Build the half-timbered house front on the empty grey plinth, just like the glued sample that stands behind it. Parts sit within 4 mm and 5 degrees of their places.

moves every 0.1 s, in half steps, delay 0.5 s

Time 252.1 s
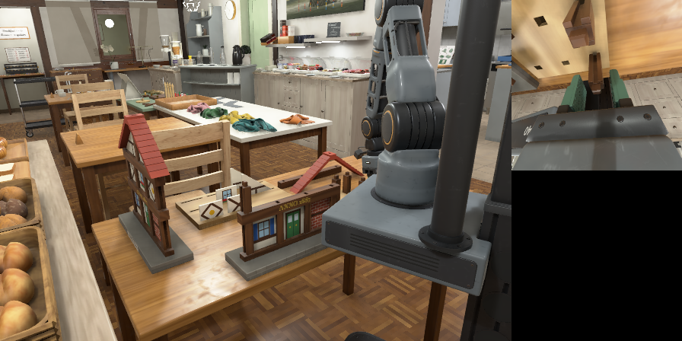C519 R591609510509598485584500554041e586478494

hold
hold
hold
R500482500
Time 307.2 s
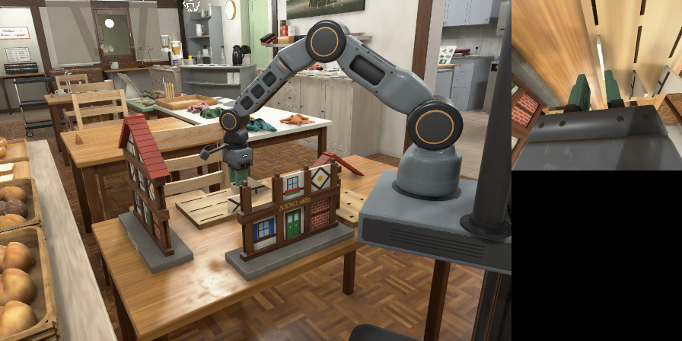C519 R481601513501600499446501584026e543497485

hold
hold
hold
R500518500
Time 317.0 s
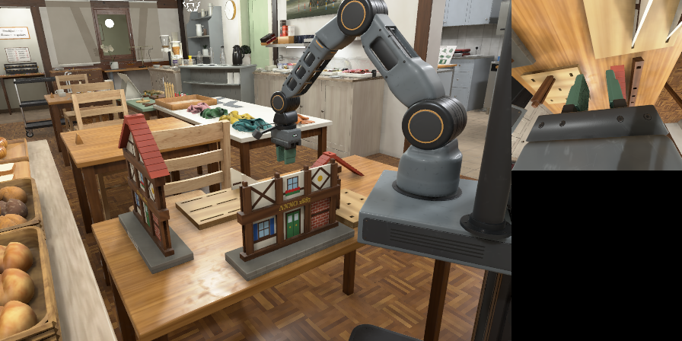C519 R521593540500600499446501584030e565484496

R511562547
R503548522
R501530508
R499516503
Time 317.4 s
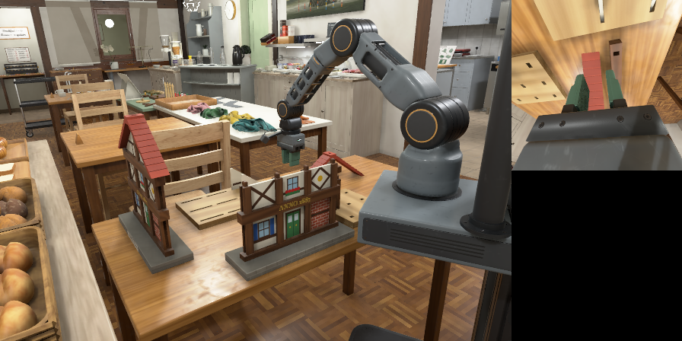C519 R527603564500600499446501584030e564498512

R500508500
hold
hold
R500520500
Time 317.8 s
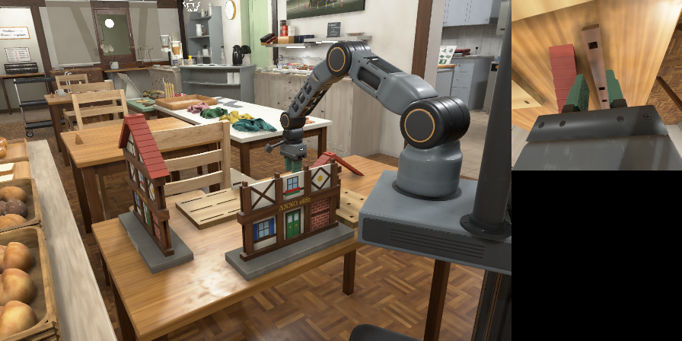C519 R529615575500600499446501584030e564510520

R500538500
R498540501
R498532501500500500470
R500524500
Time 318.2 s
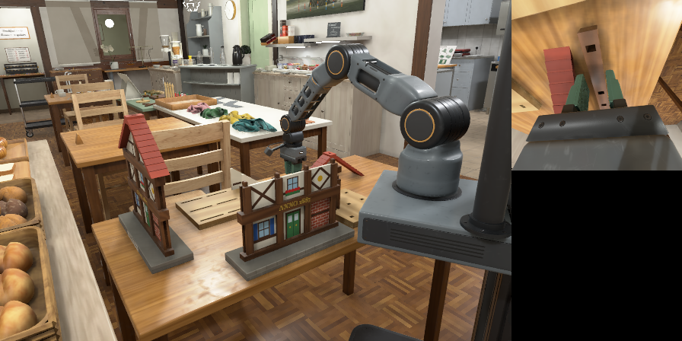C519 R529617575500600499446501584030e563511521

R500514500
hold
hold
hold
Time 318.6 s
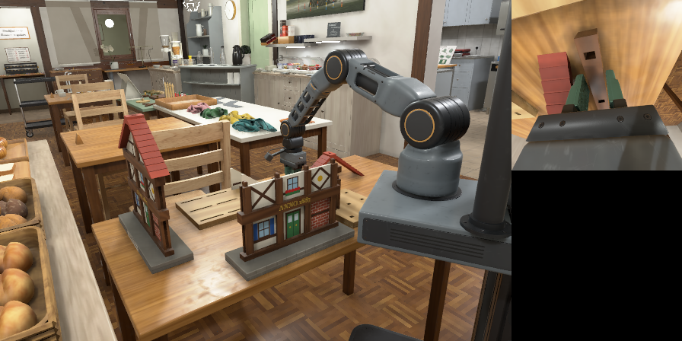C519 R529623575500600499446501584030e563516522

hold
hold
R500482500
R500458500
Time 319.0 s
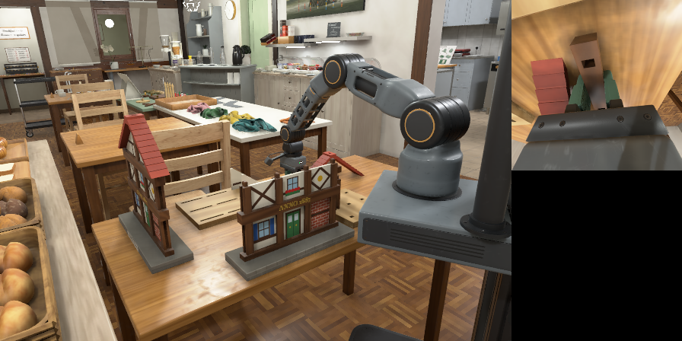C519 R529627575500600499446501584024e562518523

R502424499
R502400499
R502384499
R500384494
R495400478
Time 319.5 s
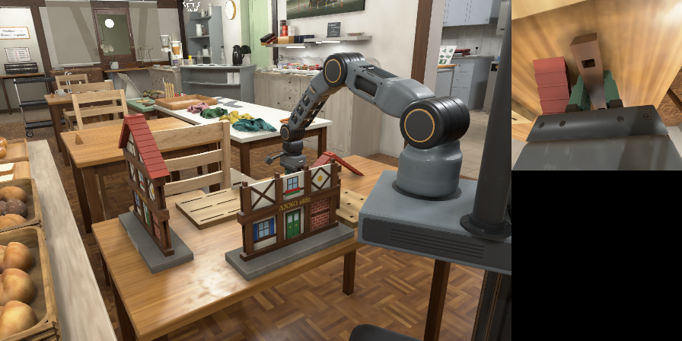C519 R529624575500600499446501584024e562517523

R489418461
R485442434
R479458410500498500500
R473466391
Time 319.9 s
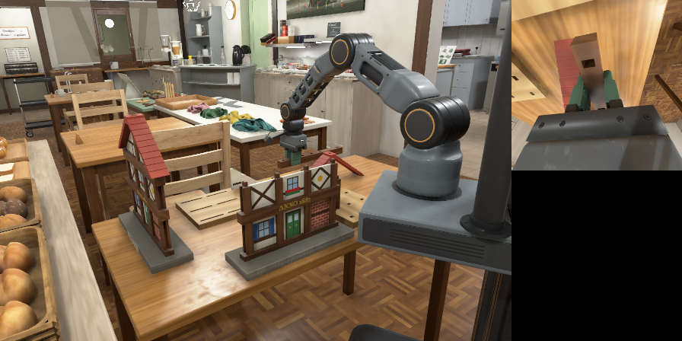C519 R529603575500600500446500584024e565504518

R471468381
R470470377
R471470379
R471470379500498500500
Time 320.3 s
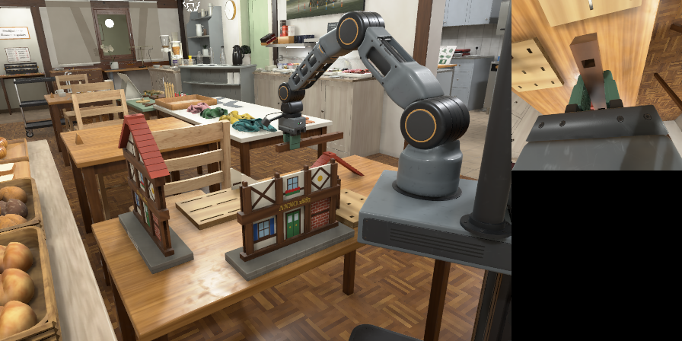C519 R527587564500600499446500584024e568492508

R470470377
R470470375
R470470377497498499500
R470470377
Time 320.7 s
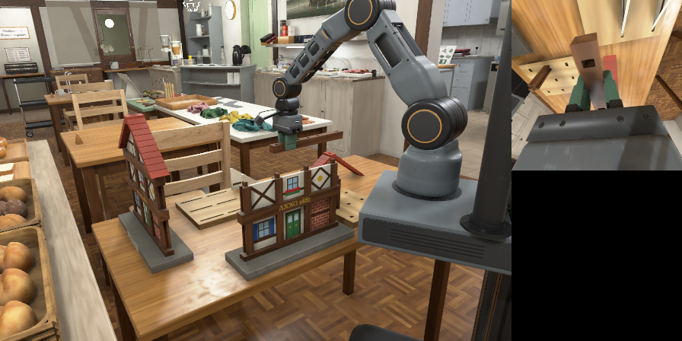C519 R521581539500600500446500584024e569480493

R470470377
R470470377
R470468375
R470470377
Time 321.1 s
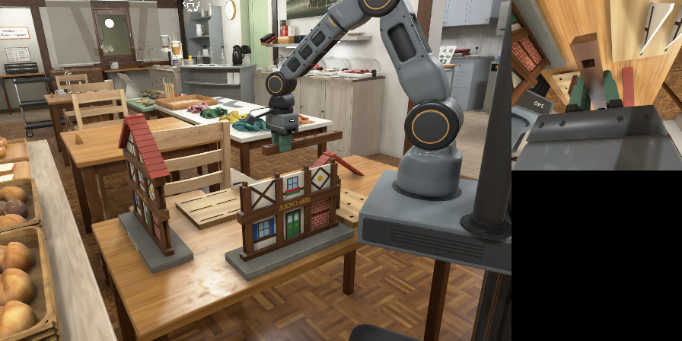C519 R514574513500600500445499584024e573473479

R468470378500498500500
R469472380
R471478387
R478498413497498499500
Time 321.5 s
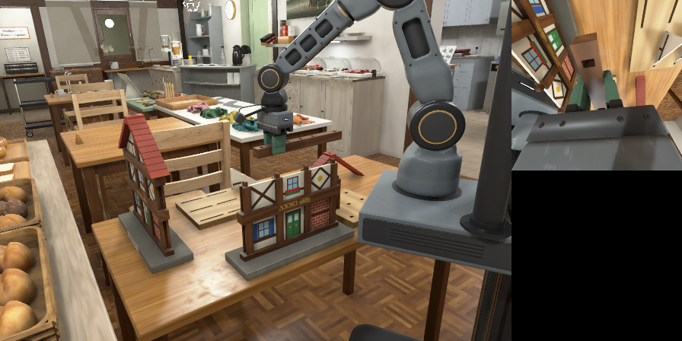C519 R508568487500600500445500583024e576470468

R484516438
R489524468
R495522485
R499514496
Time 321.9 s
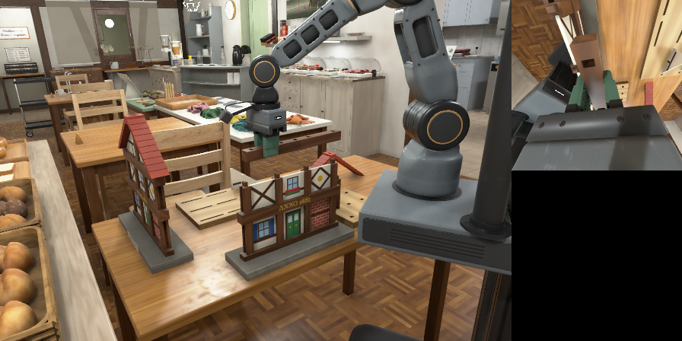C519 R502562461500600501444499583024e577469461

R500508500
hold
hold
hold
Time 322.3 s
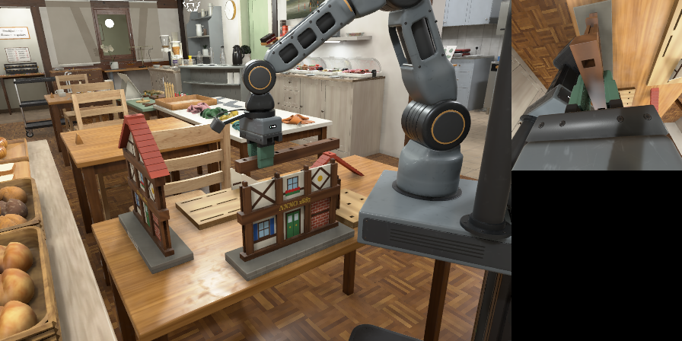C519 R499565450500600500443500582024e573471457

R500502500502502499500
R500506500502506499500
R500508500502506499500
R500510500500504500500
R500510500
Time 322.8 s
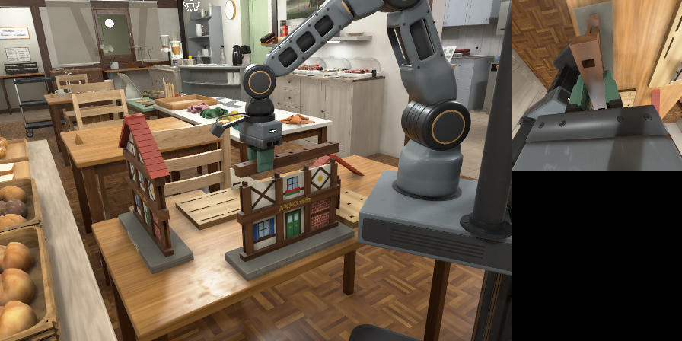C519 R499566450500600500443501582024e571471457

R500510500
R500510500
R502510499
R502510499
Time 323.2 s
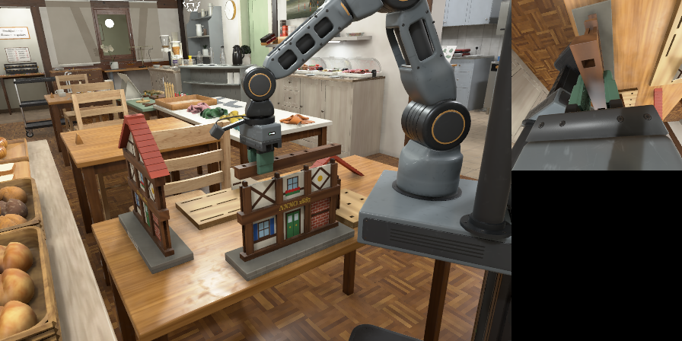C519 R499568450500600500446500584024e571472457

R500510500
R500510500
R500510500
R501506502
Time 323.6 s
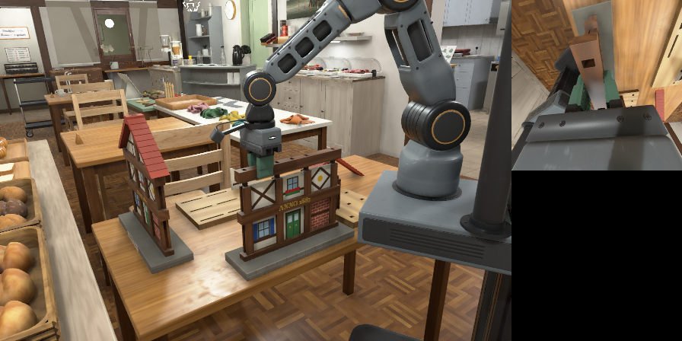C519 R499570449500600500447500585024e570472457

hold
R500500500
hold
hold
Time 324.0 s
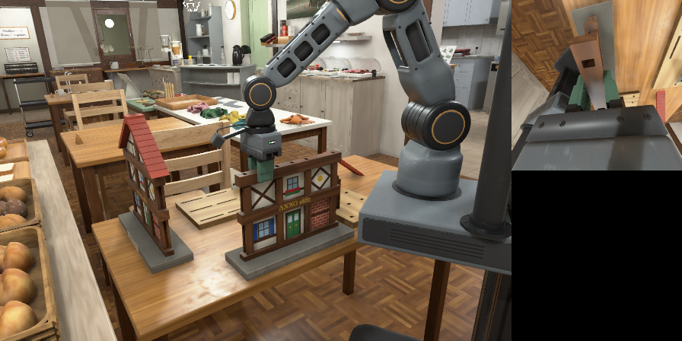C519 R499573449500600500446500584024e568473457

R500500500500500500516
hold
R500498500
hold
hold
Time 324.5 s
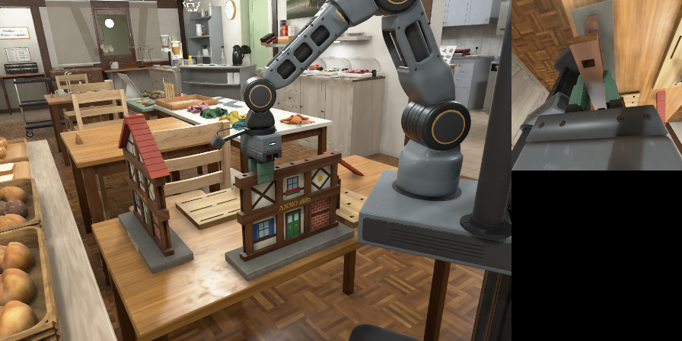C519 R499573449500600500446500584024e568473457

hold
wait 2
R501482502
R503462503500502500500
R510446511500508500500
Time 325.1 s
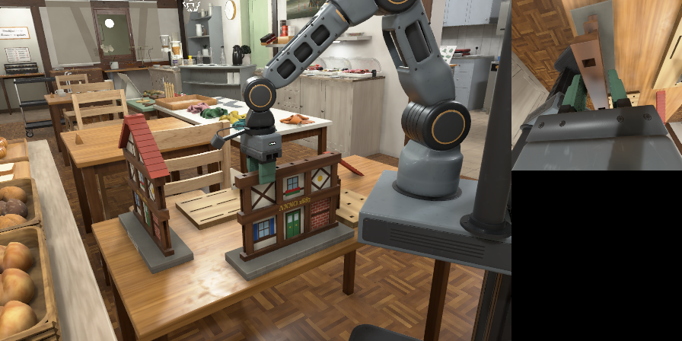C519 R499573449500600500446500584040e568473457

R522444522500516500500
R538456538500528500500
R552474555500540500500
R564488567500550500500
R570496574500556500500
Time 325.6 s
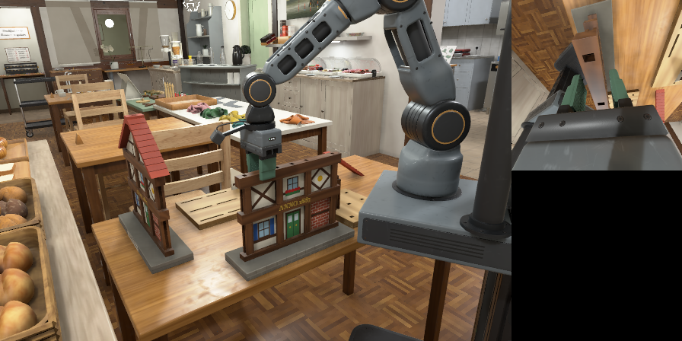C519 R500569450500600500447500585040e570472457

R574500577500558500500
R574502577499558498500
R574502579499558498500
R574500579502558499500
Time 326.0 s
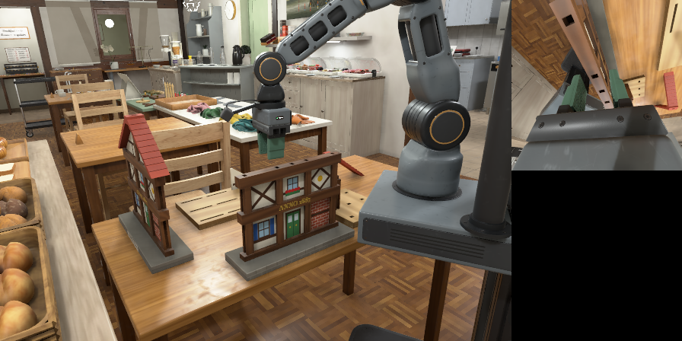C519 R507560458500600500465500594040e581468460

R574500577502558499500
R574500579502560499500
R574502579501560497500
R574502579501558497500
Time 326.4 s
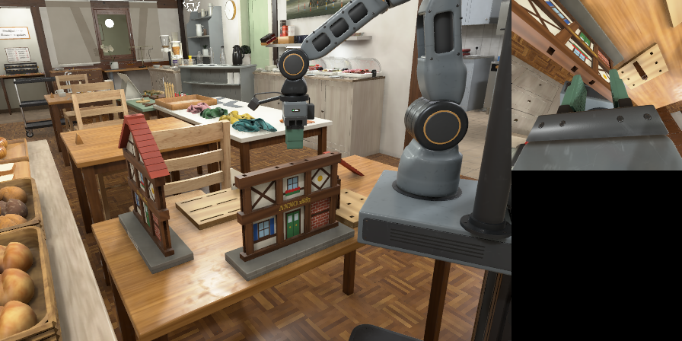C519 R522559474500600499506501600040e595466461

R568508572500552500500
R559518565502546499500
R543536549502536499500
R530558532501524497500
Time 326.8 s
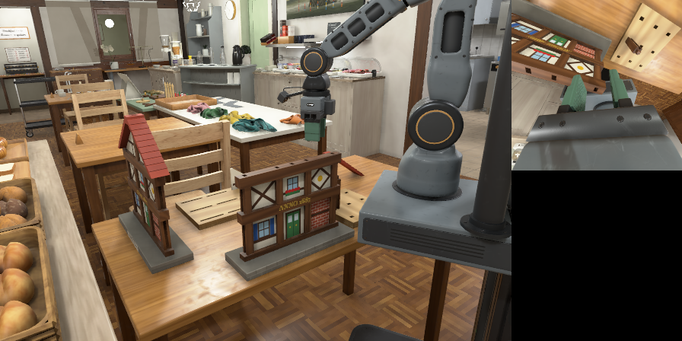C519 R538559490499600500548501588040e604465459

R514586518501512497500
R504602507
R501598502
R500578500
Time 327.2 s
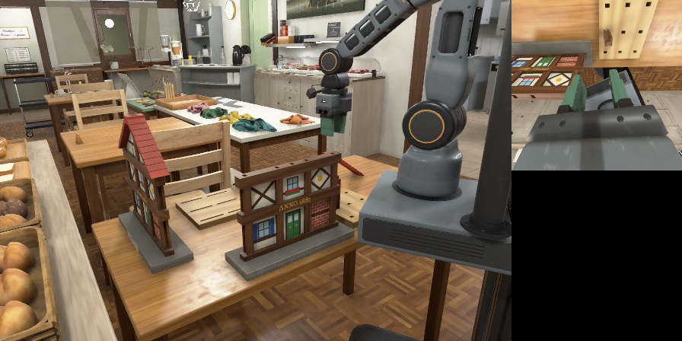C519 R552561506499600499578501563040e605466456

R498552501
R497528499
R500512500
R502506499
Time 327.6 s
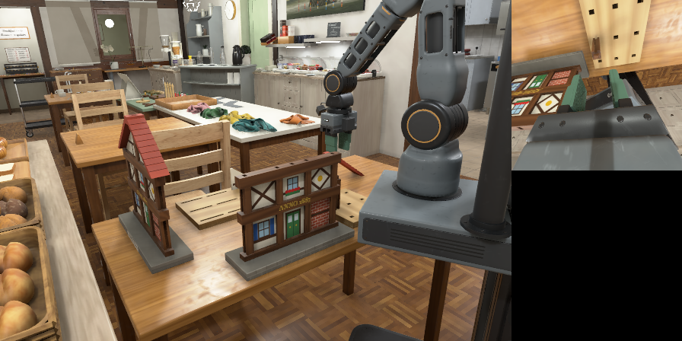C519 R557578510500600500584500554040e596466467

R500504500
hold
hold
hold
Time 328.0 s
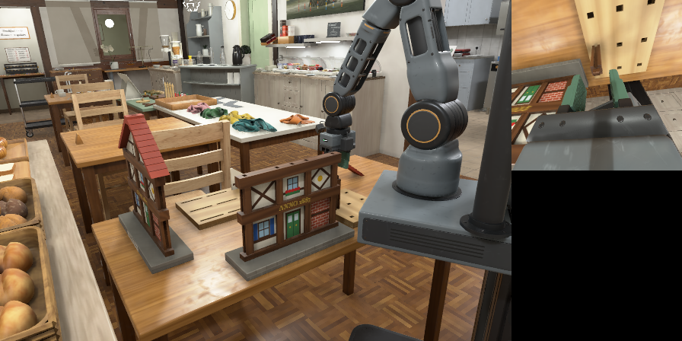C519 R556590510500600500584500554040e587468476

R500516500
R500532500500502500500
R500542500
R500544500
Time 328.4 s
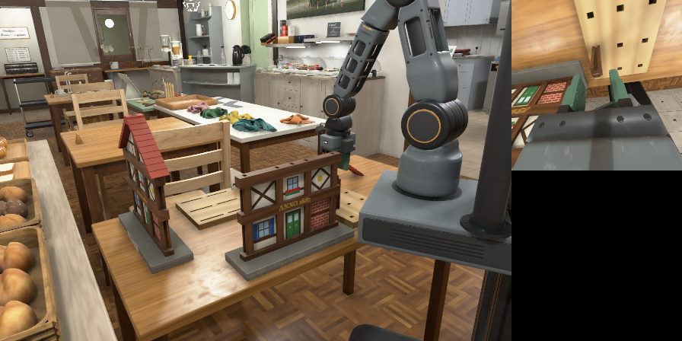C519 R556591510500600500584500554040e587469476

R500538500
R500526500500500500460
R500516500
R500510500
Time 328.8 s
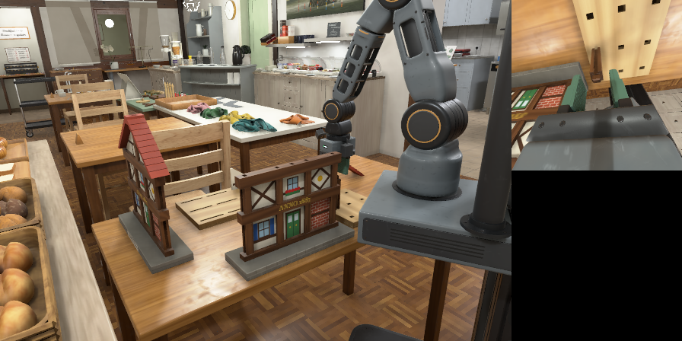C519 R556595510500600500585500553040e584470479

hold
hold
hold
hold
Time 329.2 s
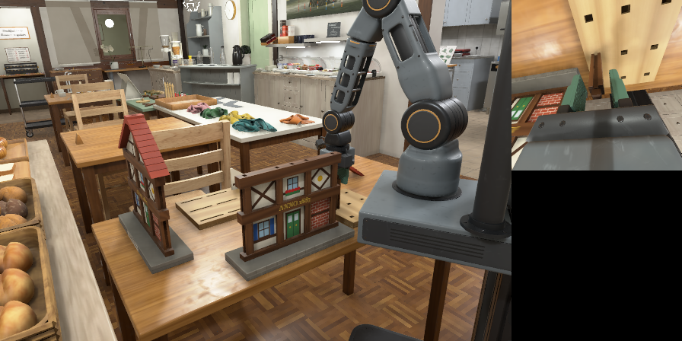C519 R557602510500600500585500553040e578473486

hold
hold
R500482500
R500460500
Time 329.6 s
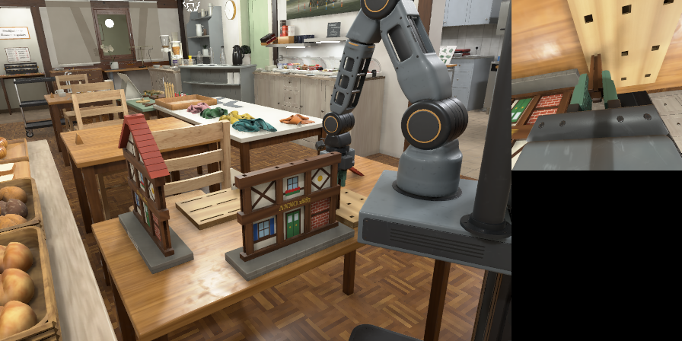C519 R556603510500600500585500553020e577474487

R501430497
R502406499
R500386500
R500380500
R500376500
R502376499
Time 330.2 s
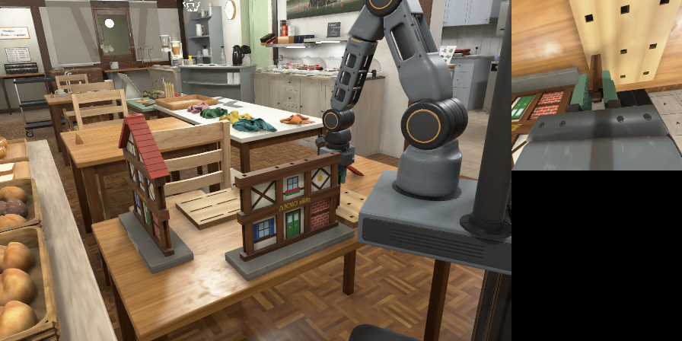C519 R556599510500600500585500553020e580472483

R500378500
R499384498
R491402490498490501500
R479422480500478500500
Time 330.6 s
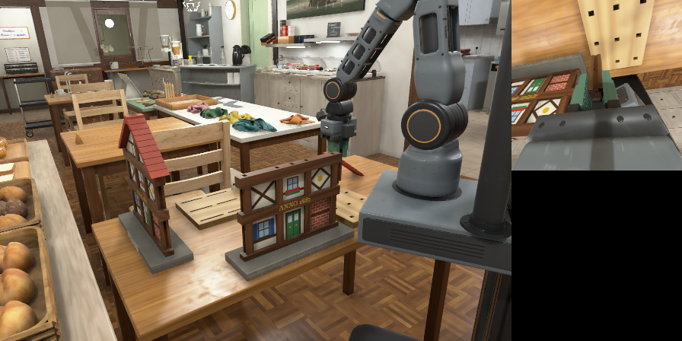C519 R556576510500600500585500553020e597466465

R463450466500464500500
R452470455500452500500
R447484448498446501500
R443492443498442501500
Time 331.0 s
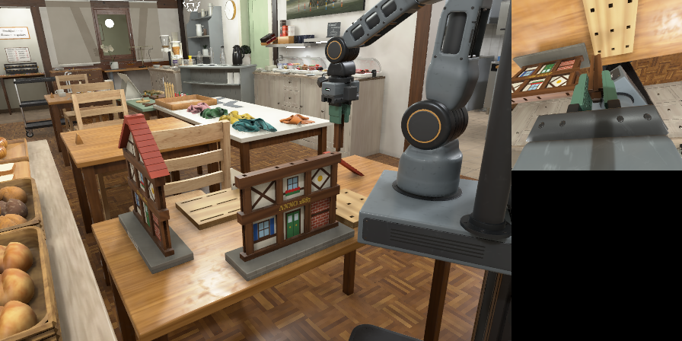C519 R557551510500600500585500553020e609466452

R445498440498440501500
R446500438500440500500
R448500437500440500500
R448498437498440501500
